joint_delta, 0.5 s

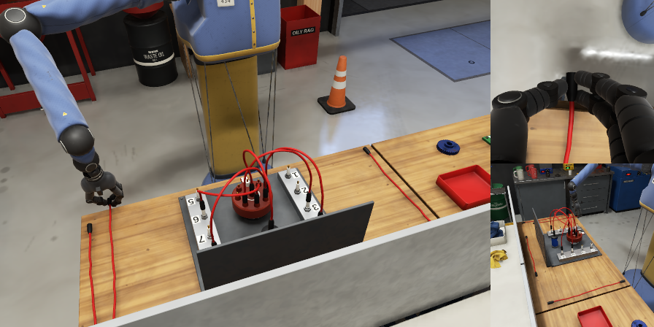R joints 90 70 -122 93 -72 3 21, 557 -658 11, -25 -1 -97, -3 100 0, 7, tips 0 -17 176, 15 12 177, -15 14 178. Torso joints 840. Base. Camera 1593 -407 1003, -72 20 -67, 30 95 -4

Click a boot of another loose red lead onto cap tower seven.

R528516508588460458458493t500534480i500475487m500471484 B500500500
